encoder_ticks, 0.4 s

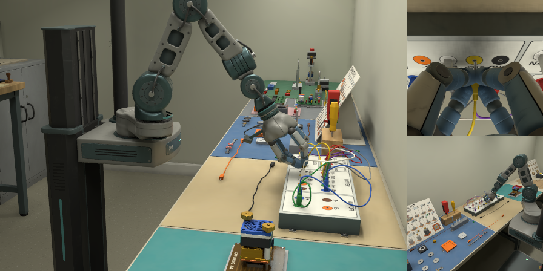R joints 54 -66 16 133 7 -2 -34, 583 -78 84, 56 0 -83, 58 71 40, 7, tips 0 -8 157, 9 0 157, 0 18 155, -17 0 155. Torso joints 555. Base. Camera 617 -1551 525, -21 95 -24, 98 22 1
2658,1292,2229,3563,2126,2021,1658,7,0,-8,157,9,0,157,0,18,155,-17,0,155,555,0,0,2048

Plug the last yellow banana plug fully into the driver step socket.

2722,1179,2276,3618,2185,1830,1722,0,0,5,149,-11,0,144,0,2,147,-2,0,147,555,0,0,2048
